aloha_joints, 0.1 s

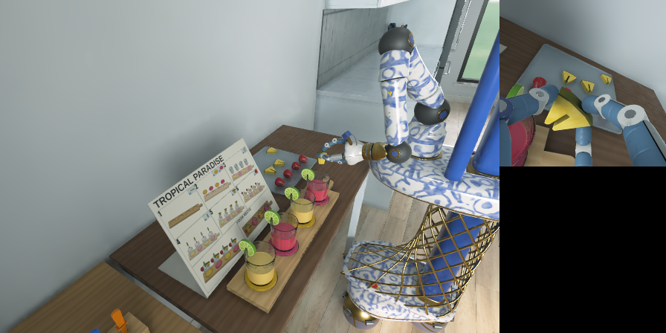R joints -48 39 36 137 -98 92 -101, 348 281 180, 95 -9 -30, -10 -99 -2, 33, tips 0 -37 146, 8 3 147, -24 15 148. Torso joints 592. Base. Camera 47 1195 691, 49 -70 -52, -83 -56 -4
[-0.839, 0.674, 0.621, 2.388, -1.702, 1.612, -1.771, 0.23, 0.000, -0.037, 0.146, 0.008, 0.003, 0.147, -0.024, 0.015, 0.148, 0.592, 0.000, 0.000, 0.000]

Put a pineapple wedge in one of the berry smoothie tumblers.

[-0.906, 0.688, 0.617, 2.419, -1.752, 1.639, -1.935, 0.13, 0.000, -0.033, 0.146, 0.007, 0.002, 0.146, -0.022, 0.013, 0.147, 0.592, 0.000, 0.000, 0.000]
